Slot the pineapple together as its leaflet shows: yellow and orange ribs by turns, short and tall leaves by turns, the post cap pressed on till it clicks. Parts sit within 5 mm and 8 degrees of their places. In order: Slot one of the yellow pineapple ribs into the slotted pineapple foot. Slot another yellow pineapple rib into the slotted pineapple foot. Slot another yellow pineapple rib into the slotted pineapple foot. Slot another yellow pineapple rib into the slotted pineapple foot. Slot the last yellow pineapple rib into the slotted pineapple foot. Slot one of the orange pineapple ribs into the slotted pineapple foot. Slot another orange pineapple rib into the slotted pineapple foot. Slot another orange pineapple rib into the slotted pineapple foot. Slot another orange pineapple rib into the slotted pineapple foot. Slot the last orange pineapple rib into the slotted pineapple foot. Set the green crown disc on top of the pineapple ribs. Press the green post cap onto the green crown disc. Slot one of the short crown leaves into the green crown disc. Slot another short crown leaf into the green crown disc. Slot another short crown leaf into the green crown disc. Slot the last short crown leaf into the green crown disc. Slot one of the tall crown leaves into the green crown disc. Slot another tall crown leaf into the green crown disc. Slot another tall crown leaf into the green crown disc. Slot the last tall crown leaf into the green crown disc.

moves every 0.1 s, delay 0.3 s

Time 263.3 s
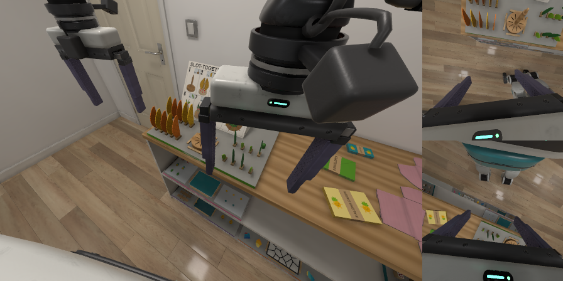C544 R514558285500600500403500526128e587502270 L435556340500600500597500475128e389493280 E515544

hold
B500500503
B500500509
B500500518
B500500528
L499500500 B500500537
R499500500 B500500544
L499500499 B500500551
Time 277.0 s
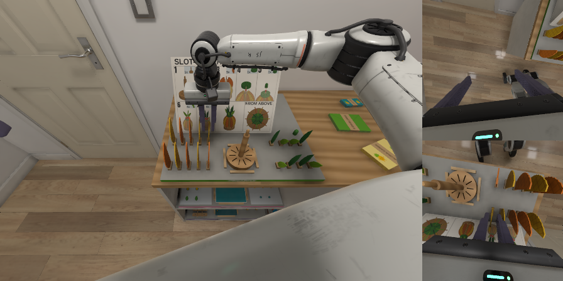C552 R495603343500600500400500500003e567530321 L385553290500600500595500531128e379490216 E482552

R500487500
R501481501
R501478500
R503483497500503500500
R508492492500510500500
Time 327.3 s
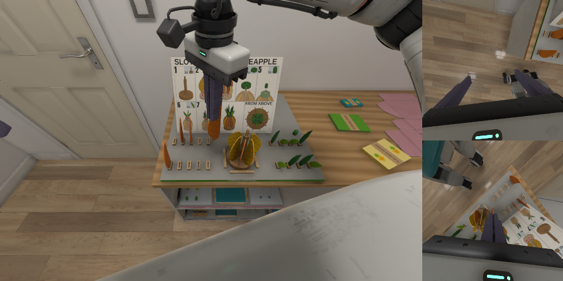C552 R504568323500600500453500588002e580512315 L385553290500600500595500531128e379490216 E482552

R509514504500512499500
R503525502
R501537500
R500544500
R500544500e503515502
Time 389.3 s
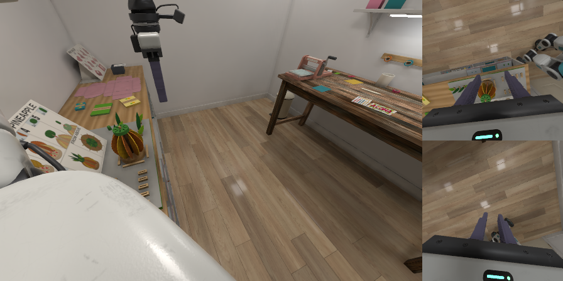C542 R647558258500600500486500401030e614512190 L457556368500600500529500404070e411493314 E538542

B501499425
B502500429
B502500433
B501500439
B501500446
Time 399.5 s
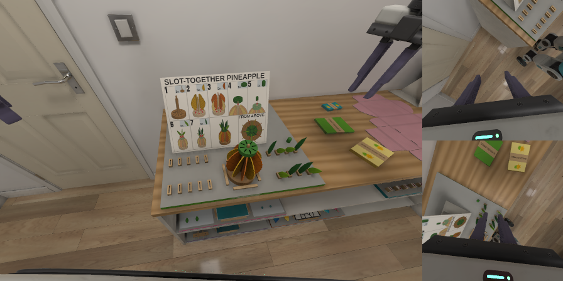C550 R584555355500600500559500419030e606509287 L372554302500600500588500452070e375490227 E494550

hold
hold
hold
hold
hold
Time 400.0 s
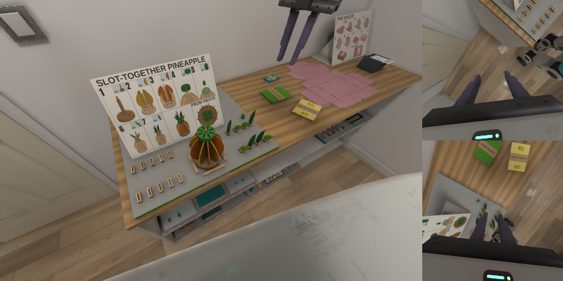C552 R557554371500600500574500433030e592509308 L359553275500600500596500471070e378490202 E482552

R497511502500500500506
R494523504
R490536508
R486545511
R483549513
R481550514
R481550514
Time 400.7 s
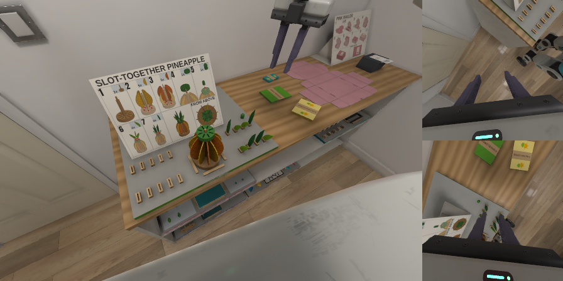C552 R553567374500600500574500433036e590514311 L359553275500600500596500471070e378490202 E482552

R482550514
R482550514
R482549513
R484547511
R488543509
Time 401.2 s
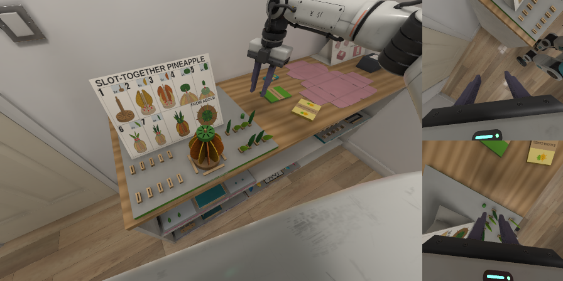C552 R543595381500600499574499433036e580526318 L359553275500600500596500471070e378490202 E482552

R493531506
R497519503
R499508501
R500502500
hold
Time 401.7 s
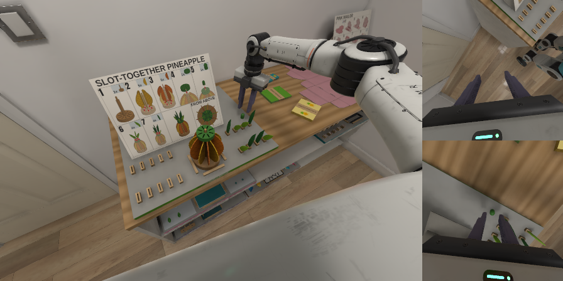C552 R536617386500600499574499433036e570537321 L359553275500600500596500471070e378490202 E482552

hold
hold
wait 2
R501504500
R501509500
R501515500
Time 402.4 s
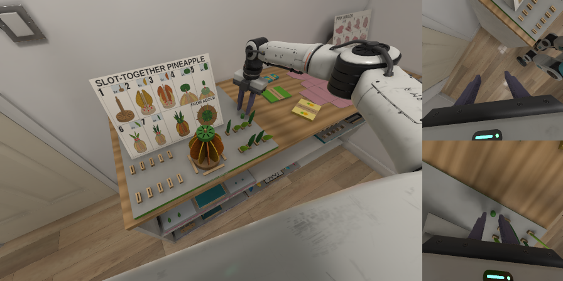C552 R536618386500600500575500433036e570537321 L359553275500600500596500471070e378490202 E482552

R500518500
R500514500
R500509500
R500504500
hold
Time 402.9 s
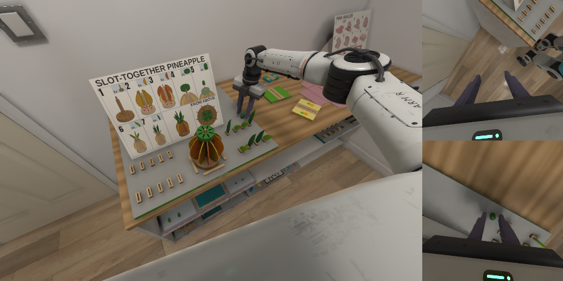C552 R537626386500600500574500433036e569541321 L359553275500600500596500471070e378490202 E482552

R500500500
hold
hold
hold
hold
R500500500500500500464
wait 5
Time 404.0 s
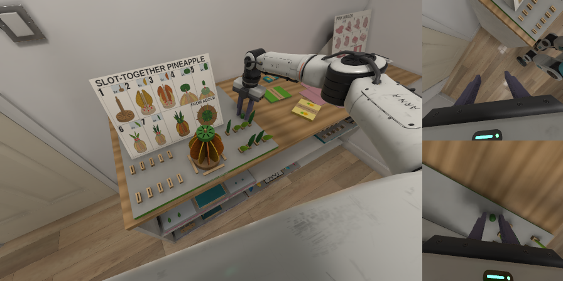C552 R537627386500600500574500433035e569541321 L359553275500600500596500471070e378490202 E482552

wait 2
R500496500
R500488500
R498473498
R496457495e510474499 Le500500500
R490447486e513467497
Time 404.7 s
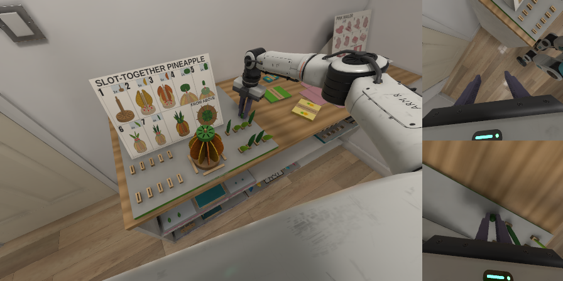C552 R537624386500600500575500433017e570540320 L359553275500600500596500471070e378490202 E482552

R480443472
R472442461
R468442455
R465449452
R464462452
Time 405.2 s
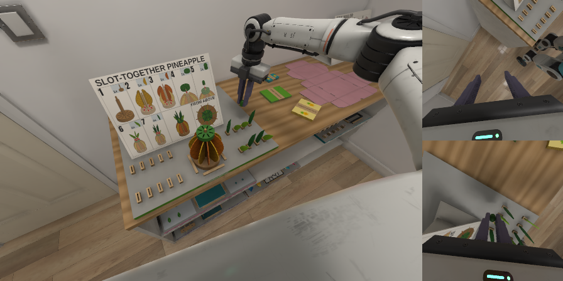C552 R528596375500600501575501433017e578523318 L359553275500600500596500471070e378490202 E482552

R464477451
R464490451
R464498452
R464500453
R469502459e482493502
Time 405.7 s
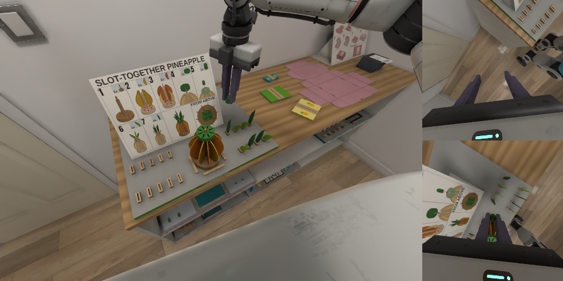C552 R509577348500600501574500433017e577513316 L359553275500600500596500471070e378490202 E482552

R476505469e485494501
R485509480
R494513491
R499512498
R500506500
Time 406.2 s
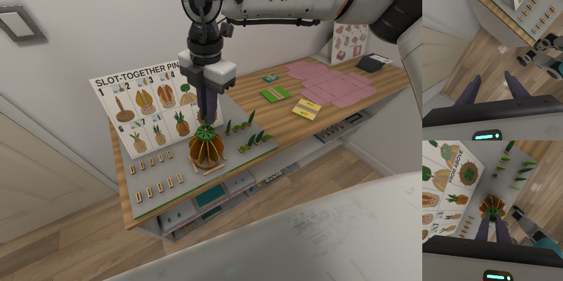C552 R494580329500600500574500433017e568510317 L359553275500600500596500471070e379490202 E482552

hold
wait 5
R500501500
R500503500
R500504500
R500505500
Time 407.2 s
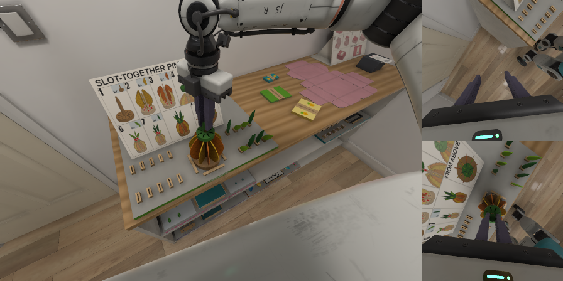C552 R494583328500600500574500433017e568511317 L359553275500600500596500471070e379490202 E482552

R500506500
R500506500
R500505500
R500505500
R500505500
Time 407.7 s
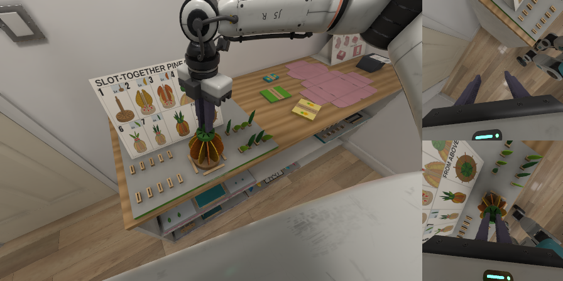C552 R494586328500600500574500433017e568513318 L359553275500600500596500471070e379490202 E482552

R500507500
R500508500
R500500501
hold
hold
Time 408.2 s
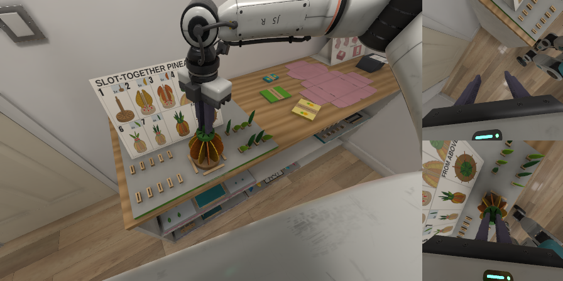C552 R493587328500600500574500433017e568513318 L359553275500600500596500471070e378490202 E482552

R500500500
hold
hold
hold
hold
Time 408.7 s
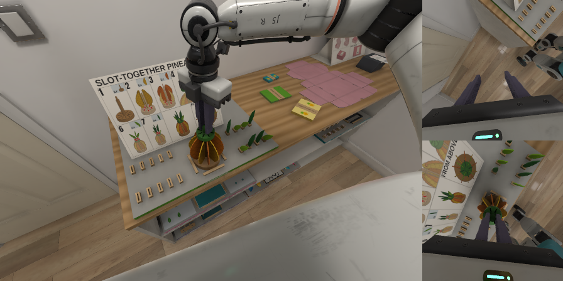C552 R494587328500600500574500433017e568513318 L359553275500600500596500471070e378490202 E482552

hold
R500500500500500500513
hold
hold
hold
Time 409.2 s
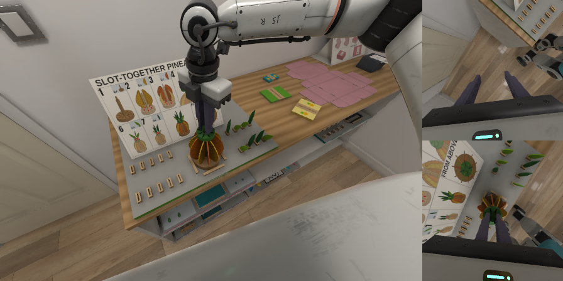C552 R494587328500600500574500433017e568513318 L359553275500600500596500471070e379490202 E482552

hold
hold
R500499500
R500491500
R500483500500500500490
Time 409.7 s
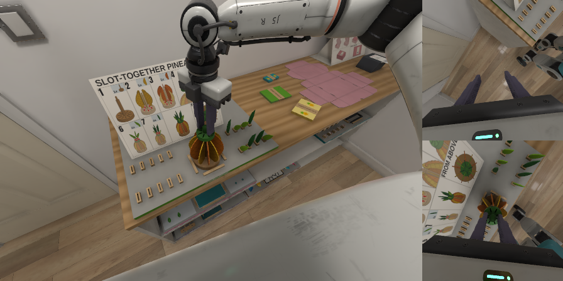C552 R494587328500600500574500433030e568513318 L359553275500600500596500471070e379490202 E482552

R500477500
R503476500500497500500
R513485501500488500500
R525497503501477499500
R539512505501464499500
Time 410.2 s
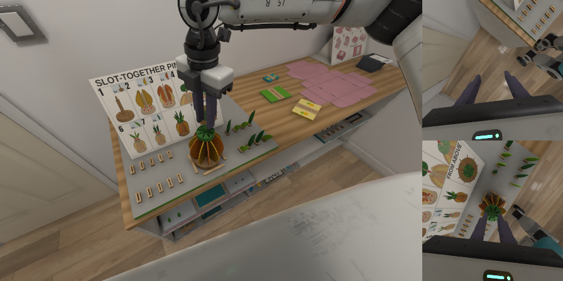C552 R494577328500600500576500435024e569509317 L359553275500600500596500471070e379490202 E482552

R550524505501454499500
R555537506502449500500
R553547506502450500500e552528481
R542553504501459500500e537525483
R529553502501471500500
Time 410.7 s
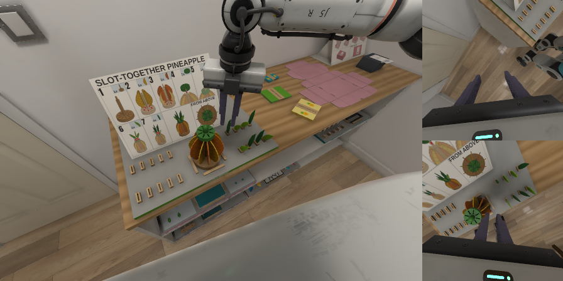C552 R517586331499600503600501501020e590519312 L359553275500600500596500471070e378490202 E482552

R516551501501484500500
R506547501
R501535501500499499500
R499522500
R500510500
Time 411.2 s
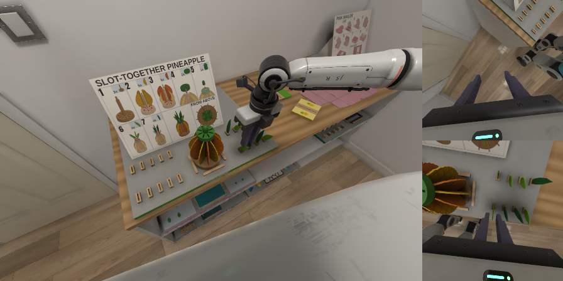C552 R531615332498600504589500546020e602532307 L359553275500600500596500471070e378490202 E482552

hold
R500500500
hold
hold
hold
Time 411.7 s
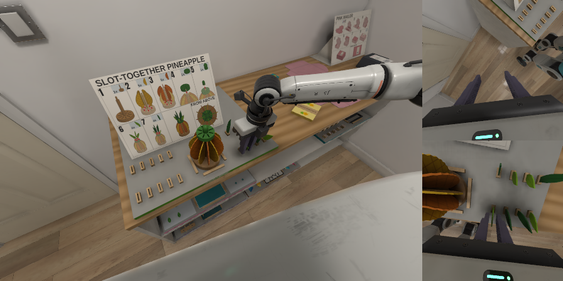C552 R531621332498600504588500547020e601534308 L359553275500600500596500471070e378490202 E482552

hold
R500500500500500500480
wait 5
R500495500
R500487500
R499474500
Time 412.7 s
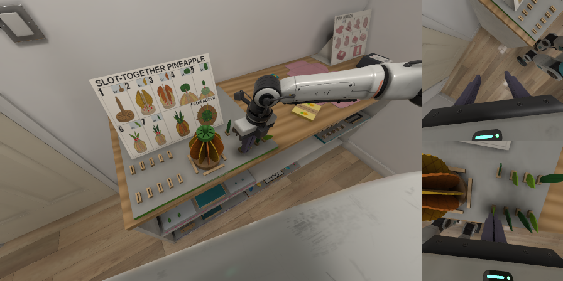C552 R531621332498600504588500547002e601534308 L359553275500600500596500471070e378490202 E482552

R498460499e503482497
R491450496e498477500
R480444493
R468443489498500499500
R459443485
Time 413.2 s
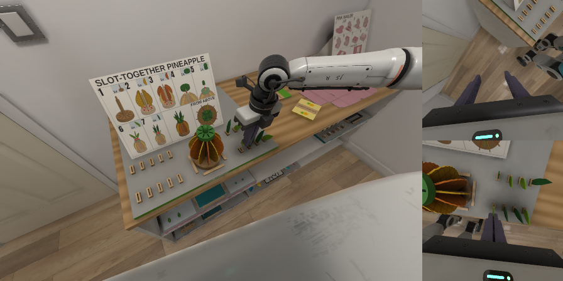C552 R529604331498600504588500547002e602527307 L359553275500600500596500471070e378490202 E482552

R454449483498500499500
R453459482498500499500e454472512
R459478485
R470501489499499500500
R482516493
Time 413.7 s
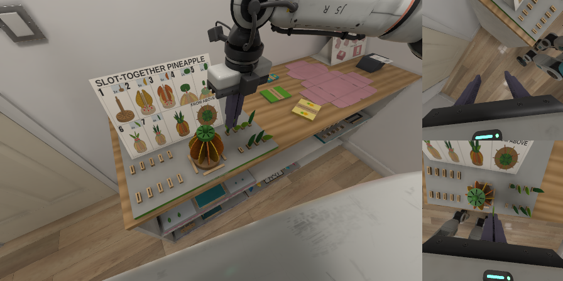C552 R507575323500600501588500547002e582512314 L359553275500600500596500471070e379490202 E482552

R492519498
R498513499
R500506500
hold
hold
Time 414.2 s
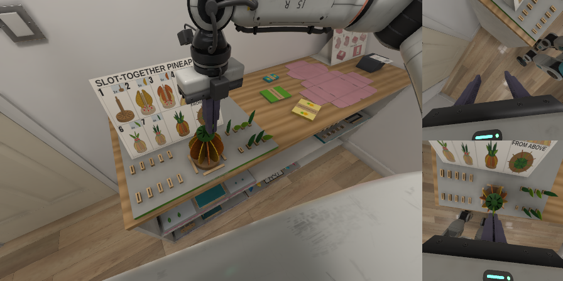C552 R498580320500600500588500547002e573513317 L359553275500600500596500471070e378490202 E482552

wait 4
R500501500
R500502500
R500504500
R500505500
R500505500
R500504500
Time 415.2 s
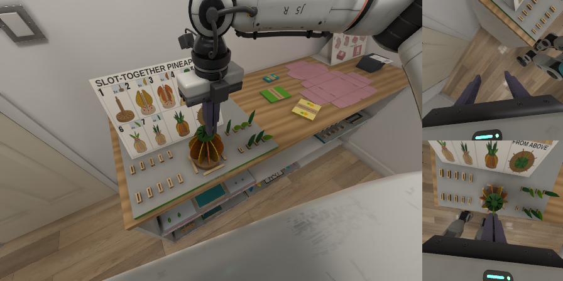C552 R498581320500600500588500547002e573513317 L359553275500600500596500471070e378490202 E482552

R500504500
R500505500
R500504500
hold
hold
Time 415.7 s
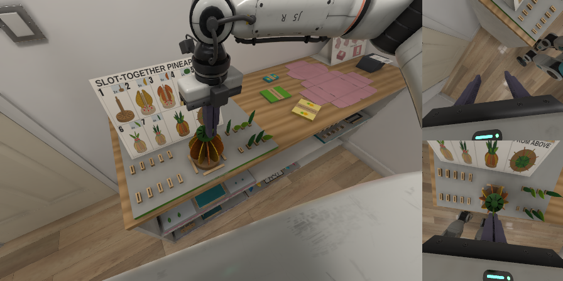C552 R498583320500600500588500547002e573515317 L359553275500600500596500471070e378490202 E482552

R500500500500500500510
hold
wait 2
R500498500
R500491500
R500482500500500500508
